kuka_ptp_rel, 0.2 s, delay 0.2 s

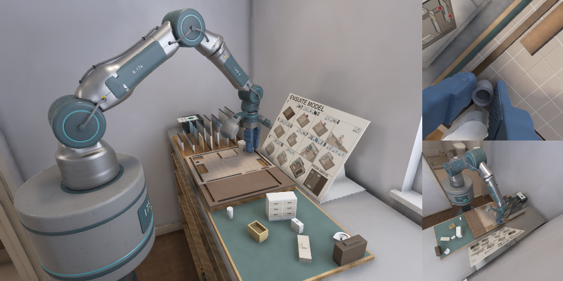R joints -31 54 84 1 42 -102, 573 322 59, -2 0 -100, -74 -67 2, 21. Torso joints 233. Base. Camera 345 -672 562, 6 91 -41, 99 -9 -7

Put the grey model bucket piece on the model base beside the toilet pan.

PTP_REL {A1 0.01, A2 0.17, A3 -0.01, A4 -0.01, A5 -0.09, A6 0.00}
GRIP(31.8)
